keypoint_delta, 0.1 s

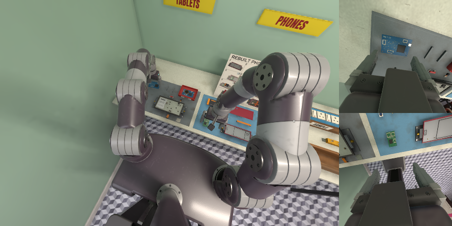R 230 677 272, 0 100 0, 93 0 -36, 94. L -121 797 644, 0 100 0, 96 0 -28, 94. Camera 842, 0 90 44, 100 0 0

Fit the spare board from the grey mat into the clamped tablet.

R500500500501500500501500500 L500515501499502501499500500
